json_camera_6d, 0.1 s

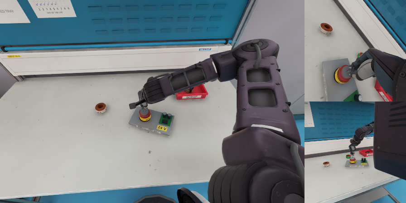R -37 22 593, 0 67 74, -37 -69 62, 6, tips 12 27 105, 21 43 106, 5 47 105, -9 36 48, -18 35 44. Base. Head -28 48. Camera 555, 0 -67 -74
{"arm": {"position": [-0.037, 0.022, 0.593], "rotation": [-0.930, 0.274, -0.245, -0.367, -0.690, 0.624], "gripper": 0.006, "thumb": [0.012, 0.027, 0.105], "index": [0.021, 0.043, 0.106], "middle": [0.005, 0.047, 0.105], "ring": [-0.009, 0.036, 0.048], "little": [-0.018, 0.035, 0.044]}, "base": [0.000, 0.000, 0.000], "head": [-0.489, 0.837]}

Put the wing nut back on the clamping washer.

{"arm": {"position": [-0.038, 0.024, 0.597], "rotation": [-0.930, 0.274, -0.245, -0.367, -0.690, 0.624], "gripper": 0.000, "thumb": [0.014, 0.036, 0.103], "index": [0.020, 0.042, 0.105], "middle": [0.005, 0.043, 0.103], "ring": [-0.009, 0.035, 0.047], "little": [-0.018, 0.035, 0.044]}, "base": [0.000, 0.000, 0.000], "head": [-0.488, 0.837]}
